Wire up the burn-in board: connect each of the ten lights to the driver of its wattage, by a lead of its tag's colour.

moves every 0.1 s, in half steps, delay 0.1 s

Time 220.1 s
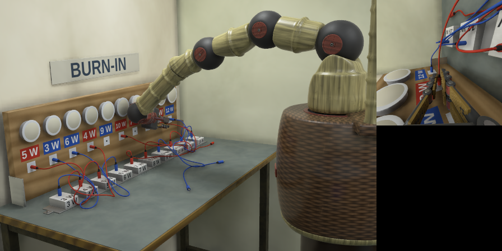C513 R467607732532535588483593469010e516522620

R480486503
R483486502503492504500
hold
hold
hold
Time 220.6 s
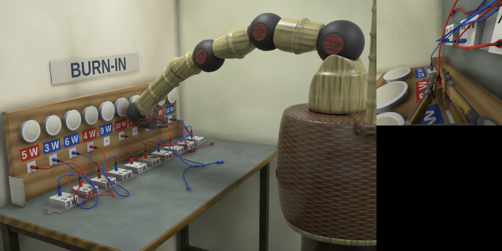C513 R467607732531535588483593468010e516523620

R496490498502498501500
R506494494
R508494493502500501500
hold
hold
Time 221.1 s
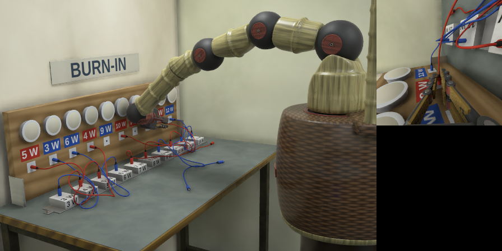C513 R467607732532535588483594469010e516522620

hold
hold
R506494494500500500510
R505494496
hold
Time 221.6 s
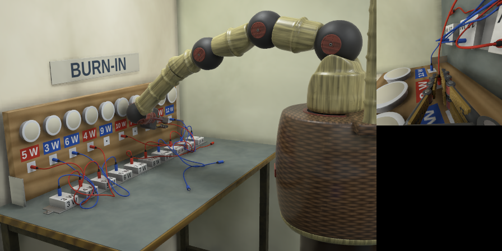C513 R467607732531535588483594469010e516521620

R505494496
hold
hold
R501496498
hold
